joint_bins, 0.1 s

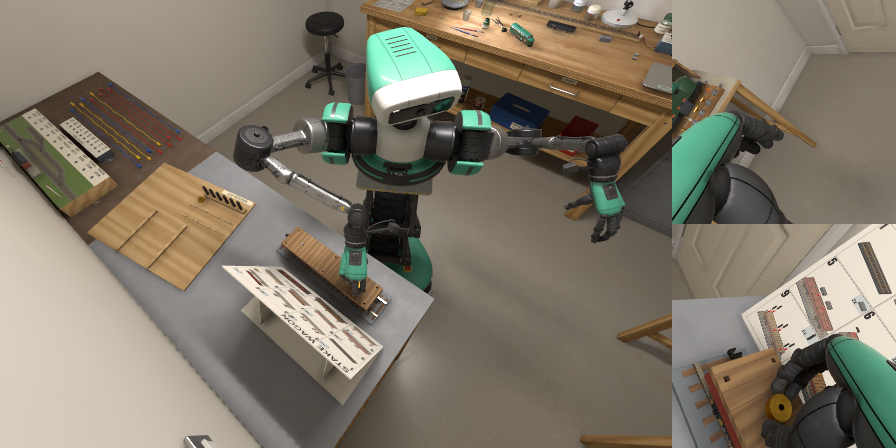R joints 132 41 -123 127 60 -63 91, 476 -79 938, 5 -1 -100, 100 8 5, 26, tips 16 27 124, 24 67 125, 6 68 125, -10 42 58, -22 41 52. L joints 136 138 -85 131 78 -95 12, 240 539 1029, 0 0 -100, -90 -43 1, 96, tips 15 12 123, 21 -106 124, 4 -106 125, -13 -107 122, -28 -104 102. Torso joints 213. Base. Camera 844 -39 1826, -53 -13 -84, -16 99 -5

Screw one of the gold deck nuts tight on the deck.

128 137 125 124 145 151 79 71 128 128 128 128 128 128 128 128 128 128 128 128 128 128 128 128 128 128 128 128 128 128 255 128 128 128 128 128 128 128 128 128 128 128 128 128 128 128 128 128 128 128
